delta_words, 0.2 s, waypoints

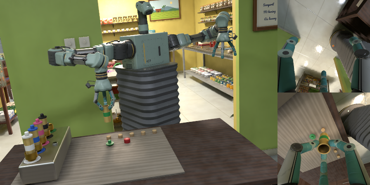R -208 373 1298, 0 100 0, 80 0 60, 29, tips 0 -23 146, 20 11 146, -19 11 146. L 552 224 1770, 0 100 0, -38 0 -93, 142, tips 0 82 147, 71 -41 147, -71 -41 147. Base. Camera 561, -2 23 97, 100 10 0

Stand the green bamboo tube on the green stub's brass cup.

R left 67 up 18 near 7 cw 6 close 15t500512495i485492493m515491493 L right 0 tipaway 0 B500499500
